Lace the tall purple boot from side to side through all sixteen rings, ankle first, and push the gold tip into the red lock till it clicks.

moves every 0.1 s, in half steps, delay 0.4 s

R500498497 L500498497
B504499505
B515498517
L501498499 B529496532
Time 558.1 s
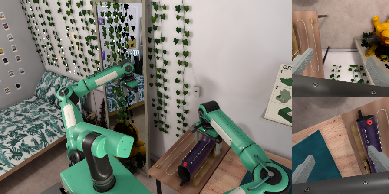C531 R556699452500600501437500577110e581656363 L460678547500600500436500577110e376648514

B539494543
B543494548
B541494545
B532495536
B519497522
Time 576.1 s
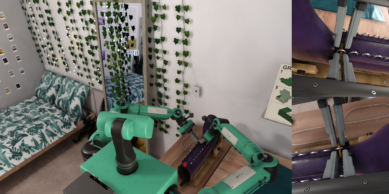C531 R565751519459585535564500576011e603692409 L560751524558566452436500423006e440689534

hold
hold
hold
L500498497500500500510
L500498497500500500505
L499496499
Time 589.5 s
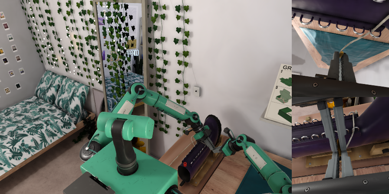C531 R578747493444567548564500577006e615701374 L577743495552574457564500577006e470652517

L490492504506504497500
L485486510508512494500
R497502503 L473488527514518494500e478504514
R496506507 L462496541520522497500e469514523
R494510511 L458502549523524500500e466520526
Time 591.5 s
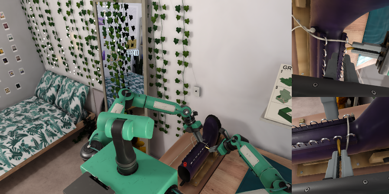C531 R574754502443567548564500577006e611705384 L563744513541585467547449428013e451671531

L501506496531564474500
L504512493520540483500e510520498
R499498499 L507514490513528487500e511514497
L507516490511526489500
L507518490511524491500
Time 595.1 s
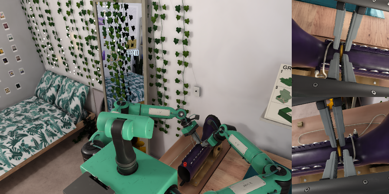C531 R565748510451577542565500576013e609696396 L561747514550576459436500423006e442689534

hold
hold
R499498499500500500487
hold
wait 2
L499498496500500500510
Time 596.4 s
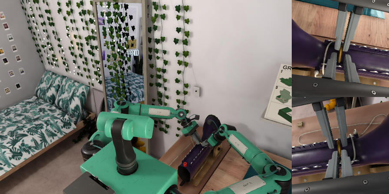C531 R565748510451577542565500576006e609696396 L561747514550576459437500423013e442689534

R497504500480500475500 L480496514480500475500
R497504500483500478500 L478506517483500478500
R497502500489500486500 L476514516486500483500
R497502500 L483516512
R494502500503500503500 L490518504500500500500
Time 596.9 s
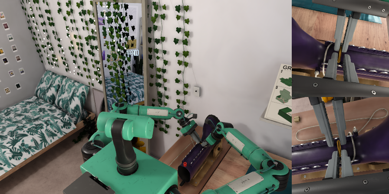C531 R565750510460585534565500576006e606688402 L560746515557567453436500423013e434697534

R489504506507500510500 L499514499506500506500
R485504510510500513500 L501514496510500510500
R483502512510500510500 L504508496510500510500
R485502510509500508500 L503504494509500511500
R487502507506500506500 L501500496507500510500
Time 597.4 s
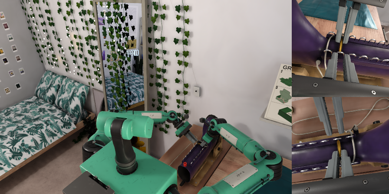C531 R564751511466590529565499576006e605687406 L555750519563558448436500423013e430704534

L500498497
hold
hold
hold
L499498499500500500487
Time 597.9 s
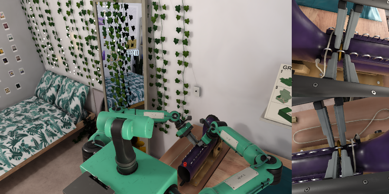C531 R560752514460585535564499576006e605691405 L556752518558567453436500423013e433699534

hold
hold
hold
R500498500500500500510
R499498499500500500507
hold
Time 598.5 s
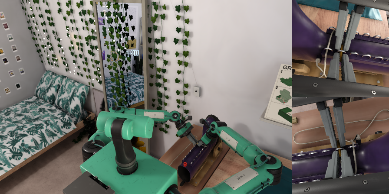C531 R560752514460585535564499577006e605691405 L556752518558567453436500423006e433699534

R500498497
R500496497 L496498501
R500492497 L487498507
R500488497 L479500516
R500484497 L469500523
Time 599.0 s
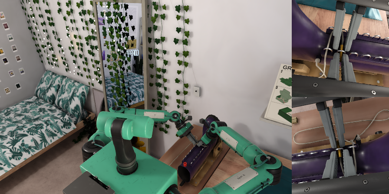C531 R560752514459585534564500577013e605692405 L556752518557567453436500423006e433699534

R500482497 L464496523499498501500e475496503
R500482497 L461490520496496504500
R499482496 L466480509490490507500
R499482496501500501500 L473470496486484511500
R497484497501500501503 L480462483485480513500
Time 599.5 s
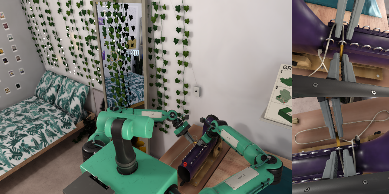C531 R561749514459585535564500576013e605690405 L550752523558567453437500422006e427699535

R491486497503500503500 L486458478483480514500
R487490499504500504500 L491466480472470523500
R484496499504500504500 L497484489454448539500
R484498499504500504500 L500496494441432549500e507466501
R483500500506500506500 L500498497438428552500
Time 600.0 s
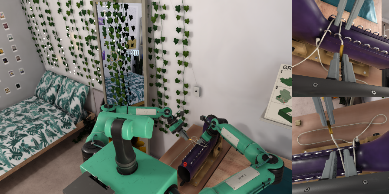C531 R560745513458584535564500576016e605689404 L543745522558566453450484415006e420693536

R484502499506500506500 L499496499440428553500
R483504497503500506500 L500498497438428555500
R484504499503500506500 L500498497438428555500
R483504500504500504500 L499498499440428553500e517460497
R483504500504500504500e499506501 L499498499438428555500
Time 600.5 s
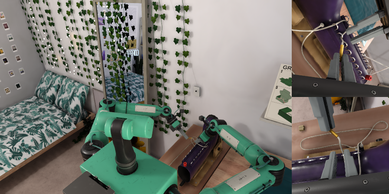C531 R556746514455580539564499576016e606691403 L543743521558566452517433428006e421684536

R483504497504500504500 L499498496438428555500
R484502499504500504500 L500496497440428553500
R484504499504500504500 L499498496440428553500
R483502503504500504500 L499498499437428553500
R480502509 L499498499437426553500
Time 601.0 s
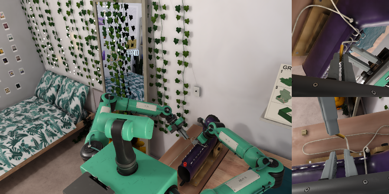C531 R551747514451577542564500576016e606693403 L543743521558566452577437505006e425673535

R478498514 L500498497452444543500
R476498516 L500498497478474520500
R480498514 L499498499494494506500
R485498510
R492498506
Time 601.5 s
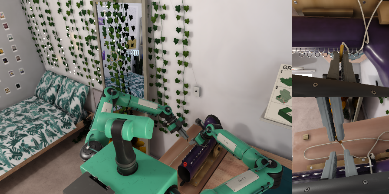C531 R547748516449575543564500577016e604695405 L543743521558566452566496575006e429663533

R497498500
hold
hold
L500498497
hold
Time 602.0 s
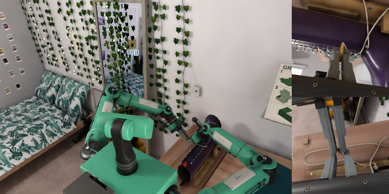C531 R543748519449575543564500576016e602695409 L543743521558566452564500577006e430663533

hold
L500498497
hold
hold
R499494499 L500498497
R499492499500500500484
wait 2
R499498499 L500498497500498500500
L500498497500498500510
hold
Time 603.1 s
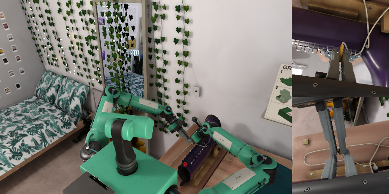C531 R543747519449575543564500576007e602695409 L543743521558566452564499577006e430663533

hold
hold
L499500499501502499500
L490510504504506496500
R500498497499502501500 L480522512507510493500
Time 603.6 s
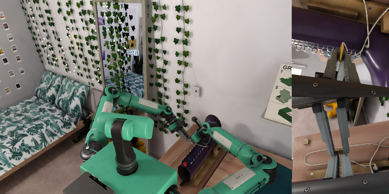C531 R543747519449575543564500576006e602695409 L543743520558566453564500577016e430663533

R499498499493512507500 L476530516511512491500
R499498499483526514500 L478530517515516487500
R500498497466548529500 L487516510532536473500
R499498496452570540500 L496504501550560457500
R500498497445580545500 L499498499562570448500
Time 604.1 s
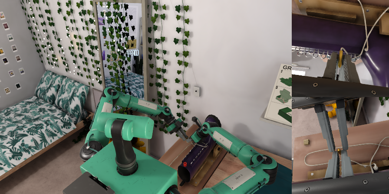C531 R543747519449574543567503574006e602695409 L540747523558566452568493573016e427667534

R500496497444582546500e496468510 L500498497563572447500
R500496497444582546500 L500498497562572445500
R500496497445582547500 L500496497562572445500
R500498497445582547500 L499496499563572447500
R500498497444580546500 L500498497563572447500e494532500
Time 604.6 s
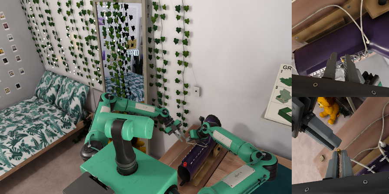C531 R543747519449575543585551512006e602688410 L538750524558566453580442516016e421677536

R500498497443582547500 L501498496563574447500
R500498497444582546500 L500498497560572447500
R500498497444582546500 L499500499560572447500
R499496499445580547500 L499498499563572447500
R500498497447580546500 L500498497563572447500
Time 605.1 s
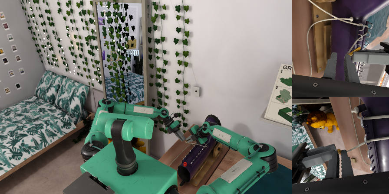C531 R543747519449575543533563430006e601679412 L538749524558566453527430434016e418687536

R500496497447576543500 L501498496557568450500e503528497
R497490500461556532500 L504494493539546466500
R494486503478532517500 L510490490520522483500
R493486502489516509500 L513490487511512491500
R494490500494510506500 L513488487510510493500
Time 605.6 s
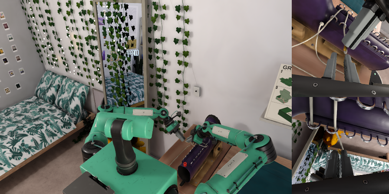C531 R543747519449574543446511416006e597668415 L538749525558566452446487417016e416696535

R499494499497506503500 L510490490506508494500
L506492491504506496500
hold
hold
hold
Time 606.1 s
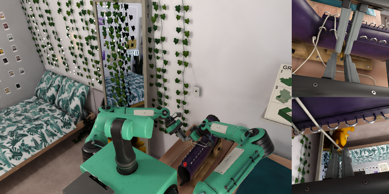C531 R542745520449575543435500424006e595664416 L541747522558566452437499422016e418697535

hold
hold
R501498496
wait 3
L500498497500500500484
hold
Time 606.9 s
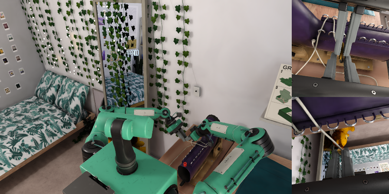C531 R542745520449575543435500424006e595664416 L541747522558566452436501423016e418697535

hold
hold
R500498497500500500510 L500498497
R500498497500500500507
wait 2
R503494494503496500500
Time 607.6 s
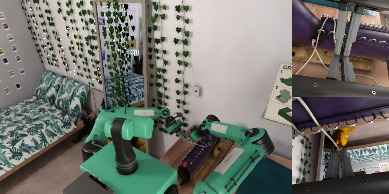C531 R542745520449575543435500424006e595664416 L541747522558566452436500423006e418697535

R507488490507490496500
R520486480508486489500 L501500496
R535490467507480482500 L503502494
R546498458504476479500 L504506493501500501500
R550502457503478477500 L507510490
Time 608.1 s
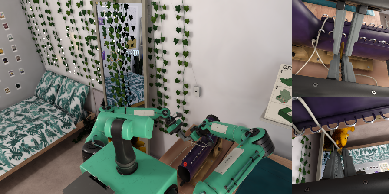C531 R543744519449574543438503422013e596664415 L541747522558566452436500423006e418697535

R549504456503480477500 L511514489
R549506456501480479500 L508514489501500501500
R539504466511464474500 L508512489
R518502481528434469500 L508512489
R503500494539414466500 L511512489501500501500
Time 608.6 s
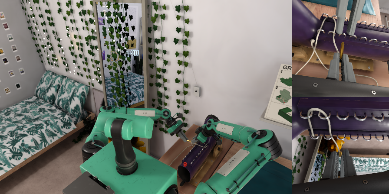C531 R553744511455581538454515413013e600660407 L542749521558567453436500423006e420698535

R499500499543408464500 L511510489
R499498499545408463500 L513506487
R499498496545408463500 L513500484
R497498497545406463500e507536498 L514496483
R499498499545406463500 L515494484
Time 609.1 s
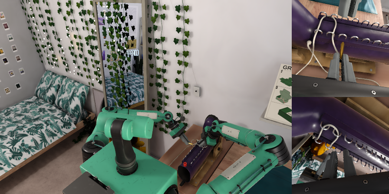C531 R560745506459585534511542410013e604666402 L545753518557568453436500423006e423699535

R500498500543408464500 L514496486
R500498497543408464500 L514496486
R499498499545408463500 L514494486
R497498497545408463500 L511494489
R497502500538422470500e500524503
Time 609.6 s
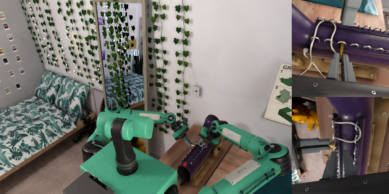C531 R560745505460585534584549476013e607675400 L549754515557568453436500423006e427699535

R494508503525446480500 L501498496e508496500
R492514503515466487500 Le508494500
R490516504513474490500
R492518506511476491500
R489518506511478491500
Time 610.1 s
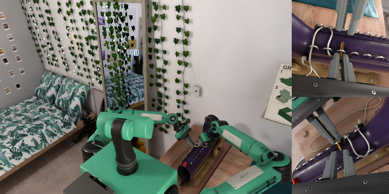C531 R559745506460585535581515557013e608681400 L552753513557568453436500423006e429699535

R490516504508484494500
R493512504
R496508501
hold
hold
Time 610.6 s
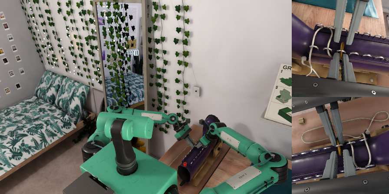C531 R557750508460585534566501575013e607686402 L552753513557568453436500423006e429698535

hold
R500498497501500499487
hold
R501498499500500500500
hold
L501498496500500500510
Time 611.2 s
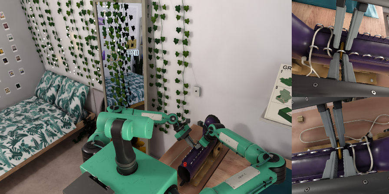C531 R556752508460585534565500576013e606686403 L552753513557568453436500423006e429698535

L500498494501500499507
hold
L501498499
R501498496 L500490500
R507496490 L499476501501500504500
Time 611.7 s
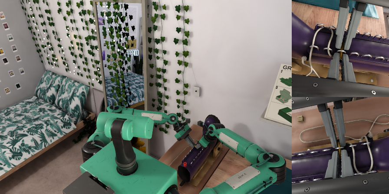C531 R556752508460585534564500576006e606686403 L552753512557568454437500423016e429698535

R511494486 L501468499503500506500
R515494484 L510468490506500506500
R514492486503500503500 L517474483507500507500
R513488487509500508500 L520482480510500510500
R511486489511500514500 L518496481507500510500
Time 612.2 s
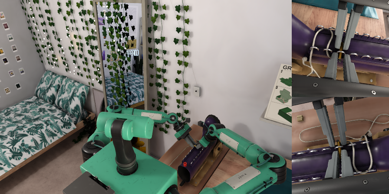C531 R557752507460585534565500576006e607686401 L552750513556569454437500423013e430695535

R506486491513500515500 L514510486504500507500
R501490496510500513500 L508514491
L501506496501500501500
hold
hold
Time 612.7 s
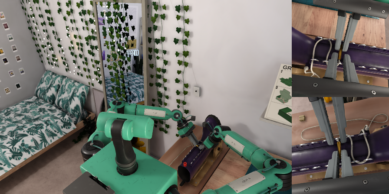C531 R561749504454580539565500576006e610690393 L557746509551576459436500423013e437689535

hold
hold
hold
hold
hold
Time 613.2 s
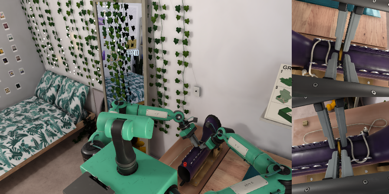C531 R561749504451576542565500576006e611692392 L557748508550577459436500423013e438689535

L499498499501500499487
hold
L499498499500500500500
hold
R499498499500500500510
R499498499500500500507
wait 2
R500492497504500504500 L500500497506500506500
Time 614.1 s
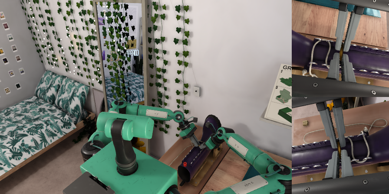C531 R561749504451576542565500576006e611692392 L557748508550577460436501423006e438689535

R504484496511500511500 L500500497513500515500
R511486489517500520500 L501502496519500524500
R515496481519500524500 L501504496522500527500
R520506480519500521500 L500504497520500522500
R518512481516500515500 L500502500514500514500
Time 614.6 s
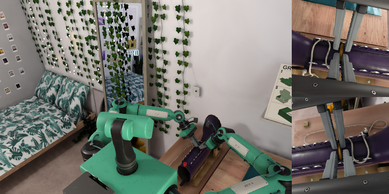C531 R562747504447571546564499576013e611694390 L557748508544582464436500423006e441686534

R514516486 L501502499504500504500
R508518491500500500500 L503502494496500496500
R500516497494500494500 L507504490493500490500
R496514501491500492500 L513504487491500489500
R494508503491500489500 L514502486491500489500
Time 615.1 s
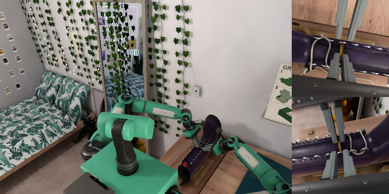C531 R567749500438557553565499576013e613706379 L558749508532591474436501423006e450678531

R496504501491500489500 L513502487493500490500
R496500501493500490500 L507502490496500493500
L503500494
L500498497499500499500
hold
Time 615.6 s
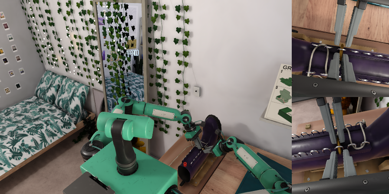C531 R566753500442565549565499576013e613703382 L562751505540586468436501423006e449683532

hold
R499498499500500500487
hold
hold
hold
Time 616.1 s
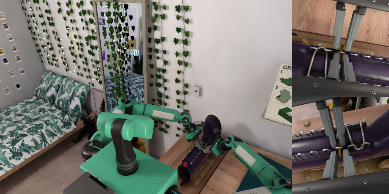C531 R566753500444567548564499576013e613702383 L562751504541585467436501423006e449684532

L497498497500500500510
L497498497500500500507
L499498499
hold
R503498494 L499496499
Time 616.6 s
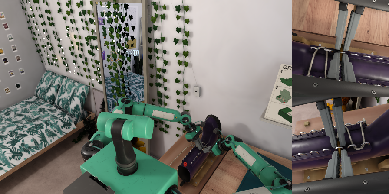C531 R566753500443567548564499576006e613702383 L562751504541585467436501423016e449684532

R510498487 L499492499
R520500480 L499488499
R527500473e505500477 L497484500
R531496468499502501500e507496473 L497484500
R526488464496506504500e508492469 L497482500
R514478466490510507500 L496482499
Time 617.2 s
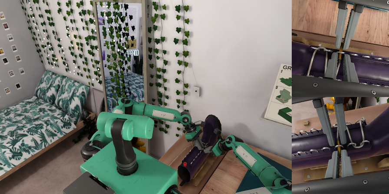C531 R568753499444567548565499576006e613702381 L562750504541585467436501423013e449683532

R494468472486516511500 L496482499
R481462479483520514500 L497484497499500499503
R476460482483520514500 L498486493497500497500
R480468489473530524500 L500490486497500494500
R489482494457552539500 L501496482496500493500
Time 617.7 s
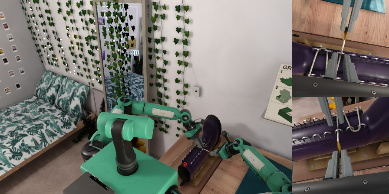C531 R574750490444567548569506572006e616698372 L562746504541585467436501423013e448681532

R496494499441568549500 L503500483494500494500
R499498499438572552500e500466511 L504502484496500496500
R499498499438572552500e500476508 L503502483497500494500e503506500
R497498497438572552500 L501502482496500493500
R496498499438572552500e497458517 L500502483494500494500e501510501
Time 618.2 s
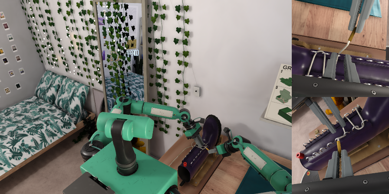C531 R570743487443566549582542539006e616691370 L562744501544582464436501423016e447683533

R497498500437574550500 L501506484496500496500e503516500
R500498500436574552500 L503504486497500494500
R499500499437574553500 L503506483494500494500
R499496499438572552500 L503502483494500494500
R499498499438572552500 L501504484496500496500
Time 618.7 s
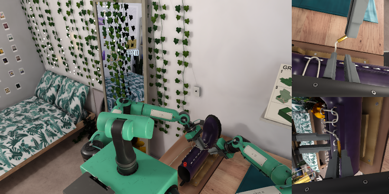C531 R570743487443566549548575454006e616680373 L563745497548579461436501423016e447684533

R499498499438572552500e489456523 L504502484499500496500
R499498499438572552500 L512502481
R499496499450556540500 L517500480
R499498499476526519500 L520498480
R499498499493506504500 L518498484
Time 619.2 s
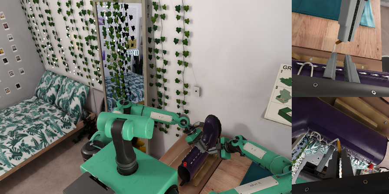C531 R570743487443566549467536413006e614670376 L565747494552575458436500423016e447688533

R499498499500500500500 L514498489
L507498493
hold
R496498499500500500500
hold
